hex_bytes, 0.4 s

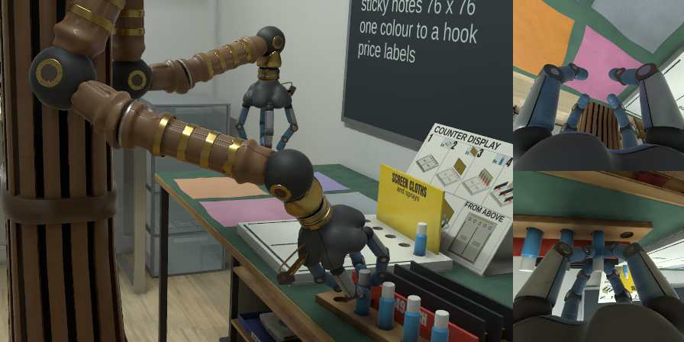R 209 472 1191, 53 77 37, 4 -46 89, 22, tips 0 -22 179, 21 0 178, 0 20 179, -21 0 178. L 40 370 1925, 0 100 0, 100 0 9, 60, tips 0 40 179, 40 0 179, 0 -40 179, -40 0 179. Base. Camera 548, 1 23 97, 100 -4 0

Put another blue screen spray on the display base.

7E98157D48017F37F8F62800800800800800800800800800800800800800800800800800800B10800800800800800800800800800800800800800800800
